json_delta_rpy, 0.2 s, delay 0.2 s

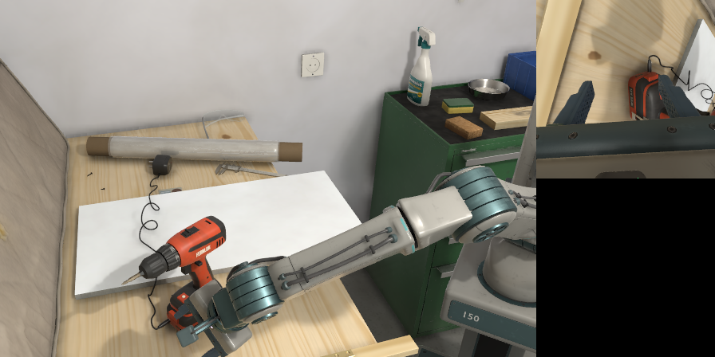R 590 -478 106, -9 -61 -79, -18 -77 62, 76. Camera 1103 -43 830, -74 -42 -52, -49 87 0

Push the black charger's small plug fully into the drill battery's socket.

{"arm": {"position": {"x": -0.1, "y": -0.4, "z": 0.1}}}
